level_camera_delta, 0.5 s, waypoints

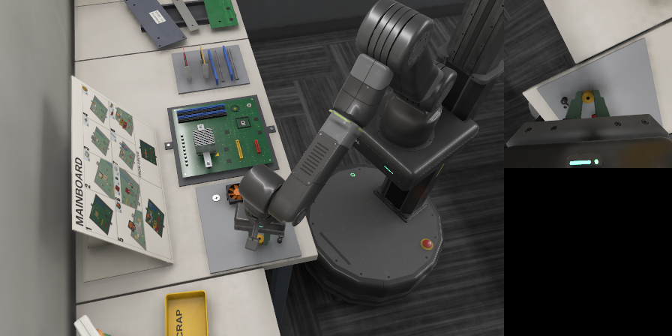R 30 1013 510, 0 100 0, -99 0 13, 21. Base. Camera 1882, 1 82 58, 100 -1 0

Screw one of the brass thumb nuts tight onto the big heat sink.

R470444550500477500490 B500500500
